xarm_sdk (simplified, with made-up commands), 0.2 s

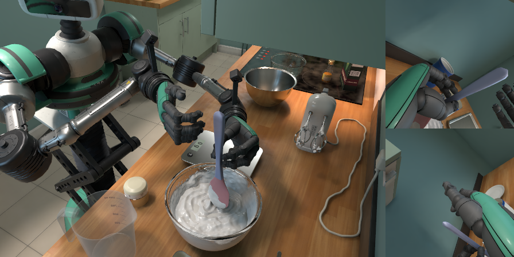R 667 -159 335, 98 21 0, 21 -98 1, 0, tips 65 96 80, 23 76 103, 4 79 109, -13 74 104, -31 65 89. L 692 -149 229, -9 -100 0, -100 9 0, 10, tips 14 -32 125, 24 -56 125, 6 -58 125, -10 -42 56, -22 -42 51. Base. Camera 887 -544 632, -45 66 -61, 83 56 0
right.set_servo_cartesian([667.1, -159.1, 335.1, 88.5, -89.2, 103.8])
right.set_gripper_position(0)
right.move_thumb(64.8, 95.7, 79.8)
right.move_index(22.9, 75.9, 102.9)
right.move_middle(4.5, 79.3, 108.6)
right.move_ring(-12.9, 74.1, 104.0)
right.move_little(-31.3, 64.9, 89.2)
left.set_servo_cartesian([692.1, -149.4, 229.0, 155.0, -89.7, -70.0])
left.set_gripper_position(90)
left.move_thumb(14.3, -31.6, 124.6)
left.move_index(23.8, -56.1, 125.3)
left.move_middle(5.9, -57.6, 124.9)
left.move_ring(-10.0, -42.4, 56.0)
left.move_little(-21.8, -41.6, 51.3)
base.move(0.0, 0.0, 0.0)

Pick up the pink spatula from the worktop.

right.set_servo_cartesian([676.0, -155.6, 334.3, 53.7, -89.2, 139.1])
right.move_thumb(64.8, 95.8, 79.7)
right.move_index(22.9, 75.6, 103.2)
right.move_middle(4.5, 79.4, 108.6)
right.move_ring(-12.9, 74.1, 104.1)
right.move_little(-31.5, 65.0, 89.2)
left.set_servo_cartesian([692.0, -149.3, 229.1, 154.3, -89.7, -69.3])
left.set_gripper_position(2)
left.move_thumb(16.8, -54.8, 116.5)
left.move_index(21.4, -44.6, 120.6)
left.move_middle(5.2, -48.4, 120.5)
left.move_ring(-10.5, -41.9, 56.4)
left.move_little(-21.2, -40.8, 52.0)
base.move(0.0, 0.1, 0.0)
